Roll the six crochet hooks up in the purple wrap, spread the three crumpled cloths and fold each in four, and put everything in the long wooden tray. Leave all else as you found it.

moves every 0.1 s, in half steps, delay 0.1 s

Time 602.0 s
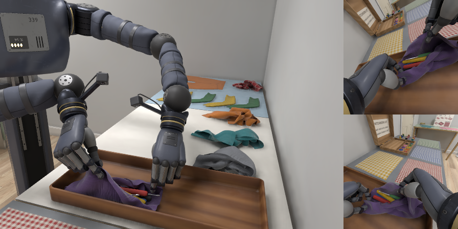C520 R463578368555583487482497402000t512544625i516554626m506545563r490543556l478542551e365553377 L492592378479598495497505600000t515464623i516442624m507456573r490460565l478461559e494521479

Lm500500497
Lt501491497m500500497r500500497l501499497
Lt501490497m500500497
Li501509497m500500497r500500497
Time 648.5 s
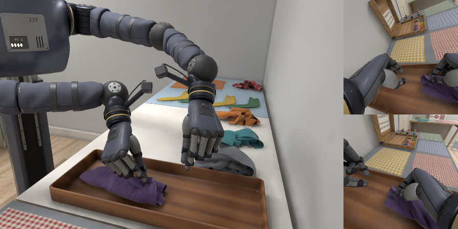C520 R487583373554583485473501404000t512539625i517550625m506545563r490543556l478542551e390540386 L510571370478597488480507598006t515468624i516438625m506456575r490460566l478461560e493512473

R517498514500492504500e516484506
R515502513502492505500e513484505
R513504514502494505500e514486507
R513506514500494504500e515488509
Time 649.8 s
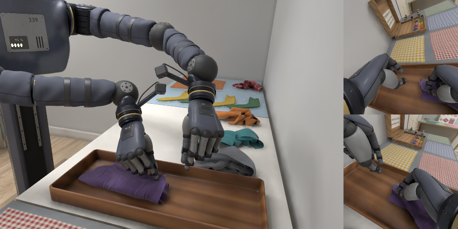C520 R493586379549587491482500402000t512539625i517550625m506545563r490543556l478542551e396535390 L510571370478597488480507598006t515468624i516438625m506456575r490460566l478461560e493512473

R504504514
R505504515
R504504514
R503506512
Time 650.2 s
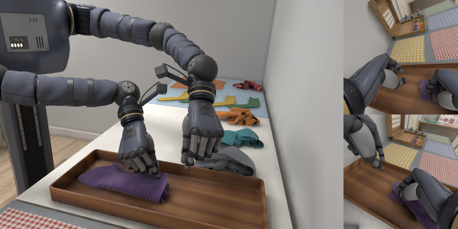C520 R494586381549587491482500402000t512539625i517550625m506545563r490543556l478542551e397536392 L510571370478597488480507598006t515468624i516438625m506456575r490460566l478461560e493512473

R504506514
R502506514
R501506513
R501508513
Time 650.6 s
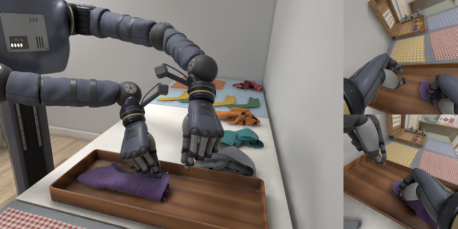C520 R495588385549587491482500402000t512539625i517550625m506545563r490543556l478542551e398537394 L510571370478597488480507598006t515468624i516438625m506456575r490460566l478461560e493512473

R501510513
R501510513
R500508511
hold
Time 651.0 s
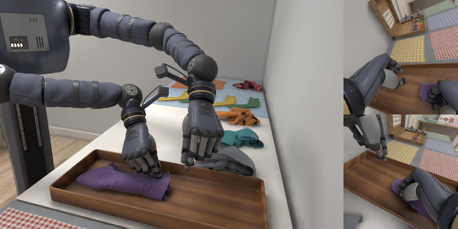C520 R495590387549587491482500402000t512539625i517550625m506545563r490543556l478542551e399538396 L510571370478597488480507598006t515468624i516438625m506456575r490460566l478461560e493512473

hold
hold
hold
hold
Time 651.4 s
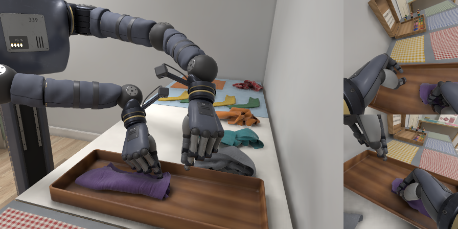C520 R495590387549587491482500402000t512539625i517550625m506545563r490543556l478542551e399538396 L510571370478597488480507598006t515468624i516438625m506456575r490460566l478461560e493512473

hold
hold
hold
hold
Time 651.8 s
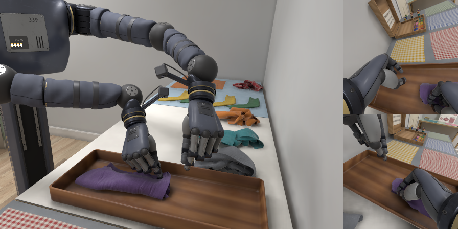C520 R495590387549587491482500402000t512539625i517550625m506545563r490543556l478542551e399538396 L510571370478597488480507598006t515468624i516438625m506456575r490460566l478461560e493512473

hold
hold
hold
hold
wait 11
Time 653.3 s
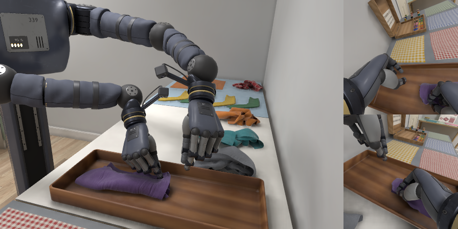C520 R495590387549587491482500402000t512539625i517550625m506545563r490543556l478542551e399538396 L510571370478597488480507598006t515468624i516438625m506456575r490460566l478461560e493512473

hold
hold
hold
hold
hold
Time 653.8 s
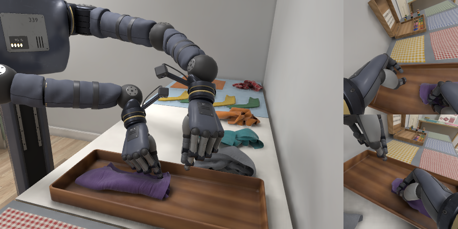C520 R495590387549587491482500402000t512539625i517550625m506545563r490543556l478542551e399538396 L510571370478597488480507598006t515468624i516438625m506456575r490460566l478461560e493512473

hold
hold
hold
hold
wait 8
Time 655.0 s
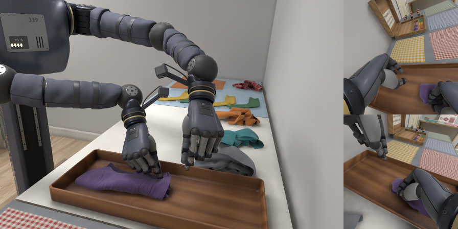C520 R495590387549587491482500402000t512539625i517550625m506545563r490543556l478542551e399538396 L510571370478597488480507598006t515468624i516438625m506456575r490460566l478461560e493512473

hold
hold
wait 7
R500500504
R500502511
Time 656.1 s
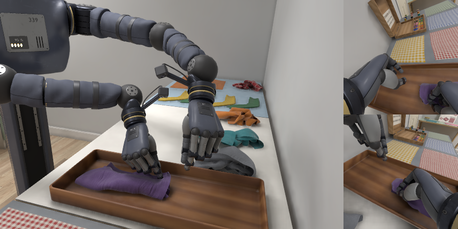C520 R495590388549587491482500402000t512539625i517550625m506545563r490543556l478542551e399538396 L510571370478597488480507598006t515468624i516438625m506456575r490460566l478461560e493512473

R501502513
R500502511
R501502506
hold
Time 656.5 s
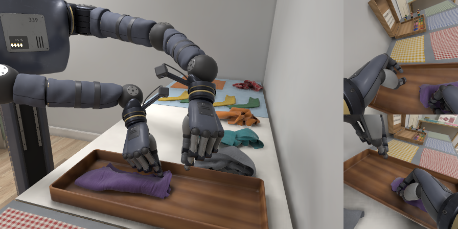C520 R495591389549587491482500402000t512539625i517550625m506545563r490543556l478542551e399538397 L510571370478597488480507598006t515468624i516438625m506456575r490460566l478461560e493512473

hold
hold
hold
R502496504t505518493i503482492m500500501r499500501l500500501
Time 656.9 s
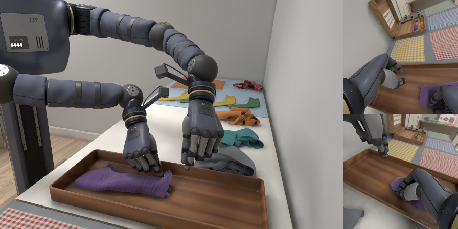C520 R495591389549587491482500402000t512539625i517550625m506545563r490543556l478542551e399538397 L510571370478597488480507598006t515468624i516438625m506456575r490460566l478461560e493512473

Rt505512496i502491496m500499504r499500503
R500494504t504500499i500504500m500500506r500499506l501498504
R501494506t503496499i498509500m500498508r500498506l501498507
R501494508t504495500i498509500m500499508
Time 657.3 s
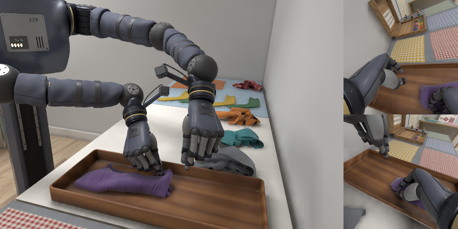C520 R495589391549587491482500402000t514537624i517555625m506543570r490542562l479539556e400538398 L510571370478597488480507598006t515468624i516438625m506456575r490460566l478461560e493512473

R502492510i498508500m500500505r500499502l500499504
R502492510i499503500m500500502r500500502l500500502
R502490510t500499500m500500501r500500502
R499478507r500500502
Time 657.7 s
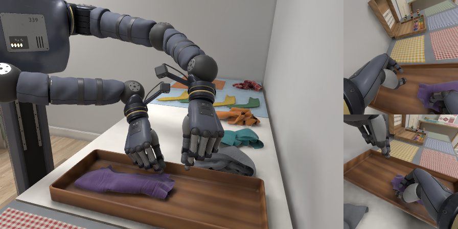C520 R496588393549587491482500402002t516534624i516560625m506543574r490541564l478539559e400537399 L510571370478597488480507598006t515468624i516438625m506456575r490460566l478461560e493512473

R492464506t499499500i500501500e499484483
R486460502r500499501
R483460501500498500500t500498500i500502500
R477462497499494503500r500499501e488482462
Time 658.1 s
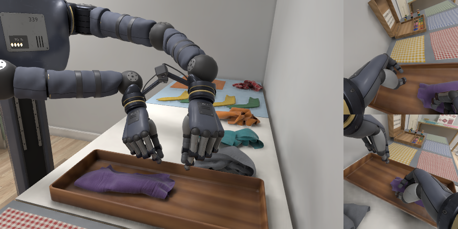C520 R493579394549587492483500401004t515533624i516560625m506543574r490540566l478539559e399535394 L510571370478597488480507598006t515468624i516438625m506456575r490460566l478461560e493511473

R472462491500490504500t500498500i499502500e482470449
R464464479501486506500e472472440
R456464469502486505500t500498500i500502500e458480435
R448464462502486504500
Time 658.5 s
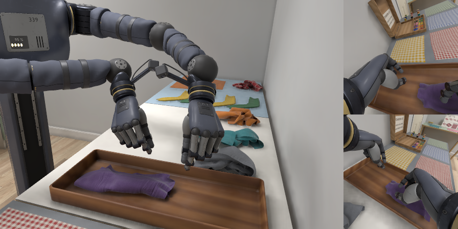C520 R485572390547588496491500400006t515531624i515562625m506543574r490540566l478539559e393529381 L510571370477597488480507598006t515468624i516438625m506456575r490460566l478461560e493512473

R447466458500486504500t500498500i500503500
R447470460500486504500
R447474464501486506500t500498500
R447476469501484506500t500499500e444480452
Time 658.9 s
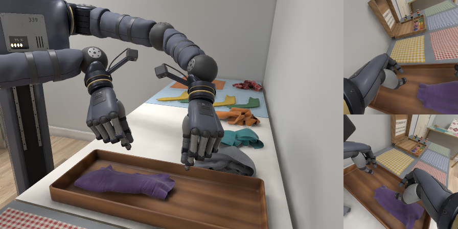C520 R472564380543590501503500400010t515529624i516564625m506543574r490540566l478539559e380527369 L510571370478597488480507598006t515468624i516438625m506456575r490460566l478461560e493512473

R449480472500480509500t500499500i499501500e446476456
R449482474498478510500t500499500e443478460
R448484475500478509500i499502500
R446486478500480509500t500499500
